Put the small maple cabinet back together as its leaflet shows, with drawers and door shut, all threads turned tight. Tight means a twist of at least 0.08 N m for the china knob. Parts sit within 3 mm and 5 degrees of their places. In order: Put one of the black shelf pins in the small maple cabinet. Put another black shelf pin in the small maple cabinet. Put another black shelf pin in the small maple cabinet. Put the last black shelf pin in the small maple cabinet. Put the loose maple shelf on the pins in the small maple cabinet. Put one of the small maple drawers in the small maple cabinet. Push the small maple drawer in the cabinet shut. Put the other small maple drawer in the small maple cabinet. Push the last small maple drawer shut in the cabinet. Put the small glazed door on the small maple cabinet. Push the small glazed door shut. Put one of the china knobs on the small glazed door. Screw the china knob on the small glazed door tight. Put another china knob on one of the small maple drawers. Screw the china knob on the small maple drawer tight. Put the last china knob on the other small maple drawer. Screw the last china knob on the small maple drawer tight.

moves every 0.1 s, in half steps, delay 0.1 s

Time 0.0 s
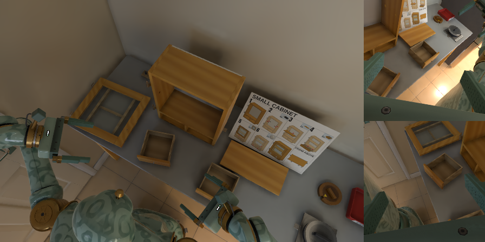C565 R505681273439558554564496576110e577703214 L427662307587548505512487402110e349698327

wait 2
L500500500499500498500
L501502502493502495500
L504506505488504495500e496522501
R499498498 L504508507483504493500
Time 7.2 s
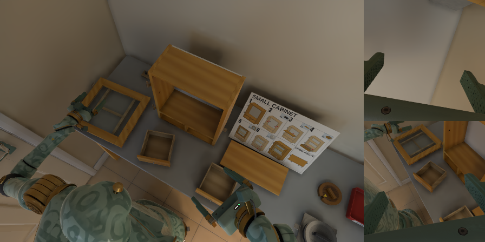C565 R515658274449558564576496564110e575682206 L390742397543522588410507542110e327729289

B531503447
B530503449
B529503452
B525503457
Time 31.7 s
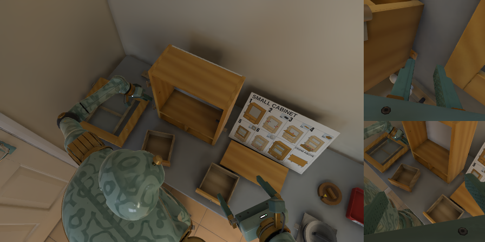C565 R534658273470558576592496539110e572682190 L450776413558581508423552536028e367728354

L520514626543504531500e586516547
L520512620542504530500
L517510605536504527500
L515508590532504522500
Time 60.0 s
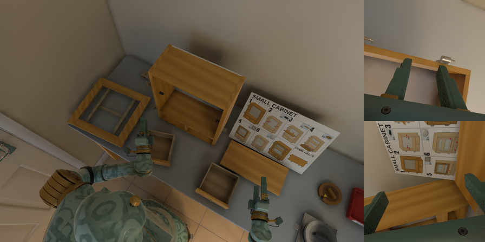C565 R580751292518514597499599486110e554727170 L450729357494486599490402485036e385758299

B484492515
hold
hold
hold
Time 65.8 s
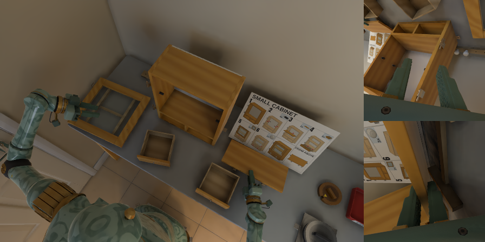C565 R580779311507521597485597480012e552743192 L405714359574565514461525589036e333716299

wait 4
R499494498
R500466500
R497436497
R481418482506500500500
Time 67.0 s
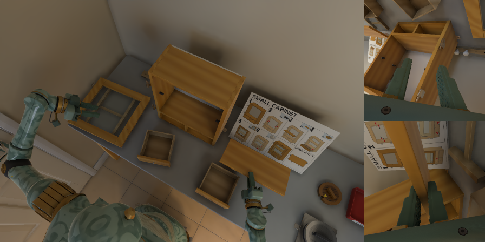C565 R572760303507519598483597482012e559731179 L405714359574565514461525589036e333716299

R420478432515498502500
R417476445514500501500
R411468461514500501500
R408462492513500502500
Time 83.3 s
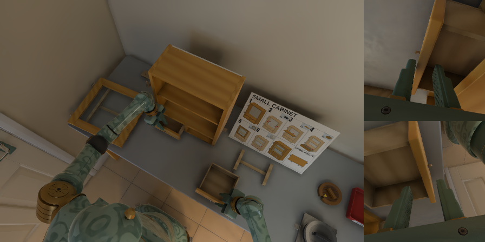C565 R536767276458587524451501413036e569721191 L472773367538590478549501587026e402732327

L485466489516502491500
L492488473525502486500e451540468
L496496461528500484500e449550454
L497498460528500484500
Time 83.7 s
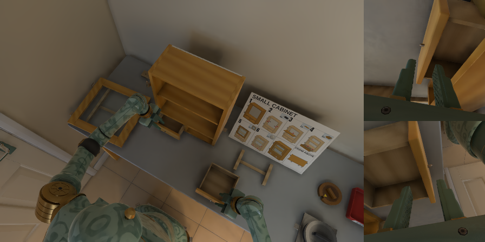C565 R536767276458587524451501413036e569721190 L469767364545589491549484586026e392735325

L497498460528500484500
L497500463527500482500
L500516473524500485500
L504534486519500489500
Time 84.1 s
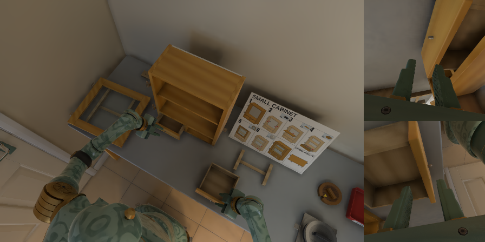C565 R536767276458587524451501413036e569721190 L468767356556582509545460580026e382745314

L507546502
L511548519
L517532535
L521514545e539496517
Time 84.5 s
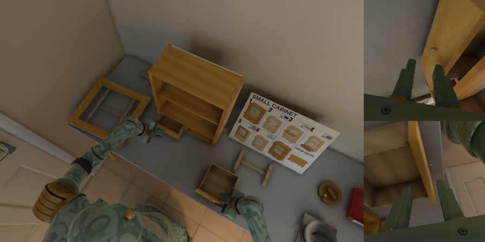C565 R536767276458587524451501413036e569721190 L470776358559580514543454578026e381750307

L521504545
L518502542
L516500537
L513500531
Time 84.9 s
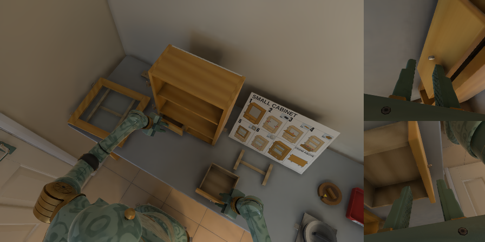C565 R536767276458587524451501413036e569721190 L475777367559580514544454578026e389748311

L511500525
L509500519
hold
L501498504
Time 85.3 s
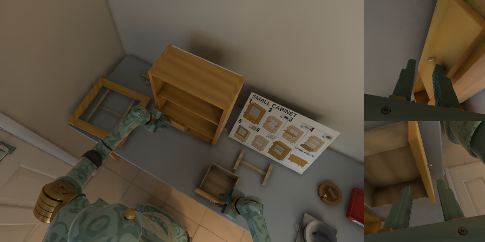C565 R536767276458587525451501413036e569721190 L477778372559580514544454578025e393746314

hold
hold
R491522502499500498500 L482488479504500499540
R483542504 L459476459507498499540
R478548506499500498500 L426474458516490500540e418522452
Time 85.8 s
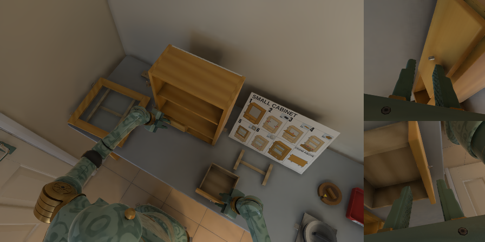C565 R535769277458588524451500413036e569722191 L476776370559579515544453577031e391746314

R478546508 L399476466527484498540e397522430
R481538509 L386482475533482495533e386514414
R487528506 L382484480536480495500e390504404
R493516504 L379482483537478497500e398496392
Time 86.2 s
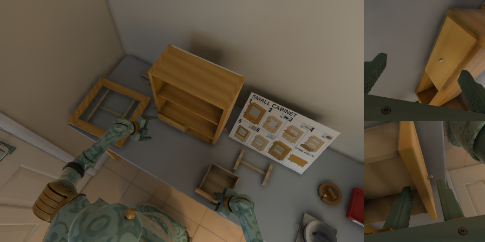C565 R531778279458588524451500413036e565728193 L456771363558574535534439572103e370750300

L376480483537478497500e410490382
L376480483540478497500e427484370
L376482483540478497500e443476364
L374480483540478497500e460470363
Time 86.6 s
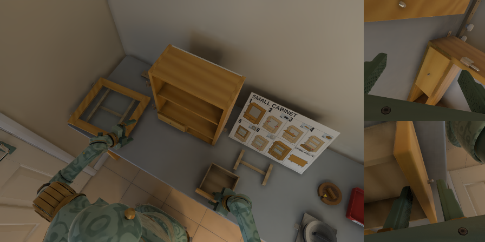C565 R530781279459588524451500413036e565730194 L429767360551558563522420556103e351748275

L374480483540478497500e475466368
L372484484537478497500e489464380
L375490484536480495500
L380506490533486495500
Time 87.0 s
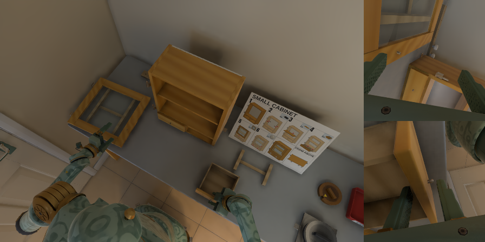C565 R530780279459588524451500413036e565730194 L401764356541536584513407534103e344740248

L391524499527492495500
L416540510519500494500
L438548514512506495500
L456542514507506496500
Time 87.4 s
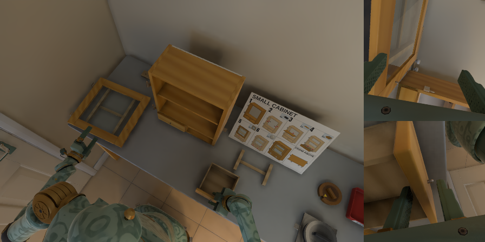C565 R530780279459588524451500413036e564730194 L379768355537518591508402516103e339733242

L469532511505506496500
L483516504
hold
hold
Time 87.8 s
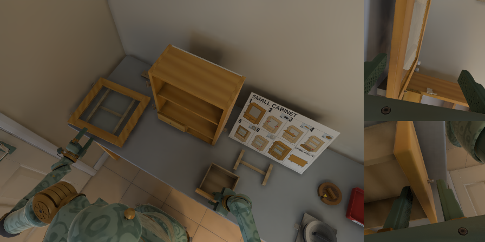C565 R530780279459588524451500413036e564730194 L372776358542513590506401512103e335731249

hold
R500500500500500500464
L500500500
hold
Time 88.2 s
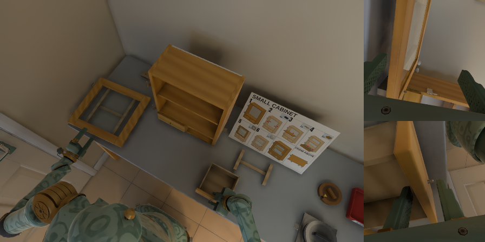C565 R530781279459588524451500413031e564730194 L372776358542513590506401512103e335731249

hold
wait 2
R499498498
R499492498
R500484500
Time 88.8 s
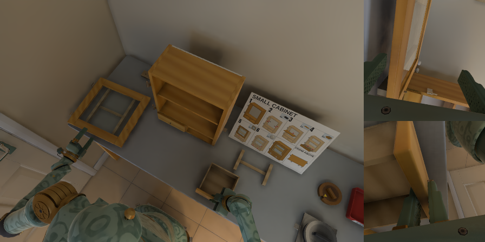C565 R530780279459588524450500413012e564730194 L372776358542513590506401512103e335731249

R501474502
R497468503
R482470519502498499500
R466478540
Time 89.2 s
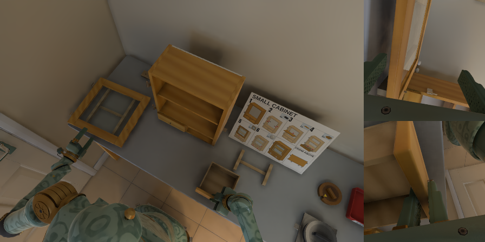C565 R529775280459588523451500413012e566728194 L372776358542513590506401512103e335731249

R449486560501496502500e481536570
R438492572501496502500
R432496577503496500500
R432496577503496500500
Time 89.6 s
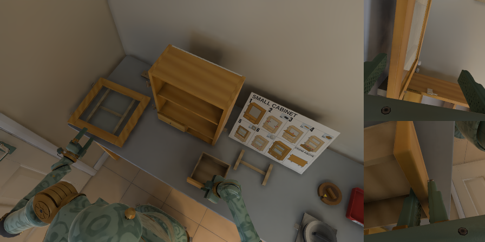C565 R517773293458588522453499412012e563734209 L372776358542513590506401512103e335731249

R434496576503496500500
R435498578503496500500
R445500571
R456502562501498502500
